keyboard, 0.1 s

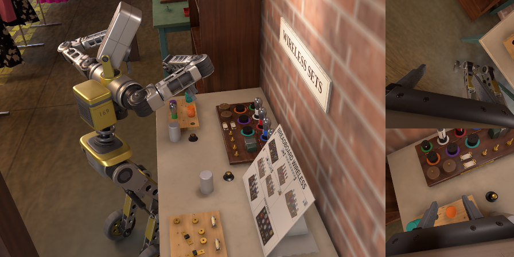R -70 1060 1793, 51 86 -5, -9 -1 -100, 58. L -462 1023 2069, 0 100 0, 63 0 -78, 110. Base. Camera 1216, -4 58 82, 100 7 0

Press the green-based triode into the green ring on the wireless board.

R> a23 f1 w3 e1 l1
